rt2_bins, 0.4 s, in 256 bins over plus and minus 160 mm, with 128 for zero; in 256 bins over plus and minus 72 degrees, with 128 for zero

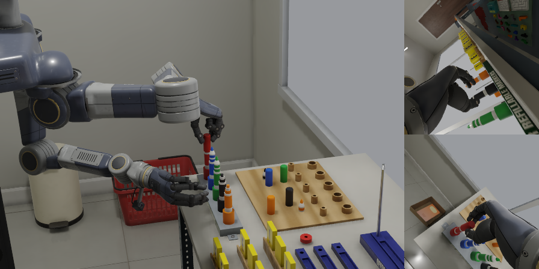R 505 -106 144, 2 1 -100, 99 10 2, 16, tips 14 32 124, 23 64 125, 6 62 126, -10 43 56, -22 42 51. L 414 -269 72, 94 -35 -6, 35 94 0, 33, tips 15 -23 125, 24 -71 126, 7 -70 125, -10 -40 66, -21 -39 60. Base. Camera -191 -1640 905, 37 83 -41, 91 -42 -4

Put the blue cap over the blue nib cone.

0 140 119 153 127 128 117 164 128 121 128 128 133 129 128 134 128 128 127 131 128 127 130 128 128 128 128 128 128 168 128 128 128 128 128 128 128 128 128 128 128 128 128 128 128 128 128 128
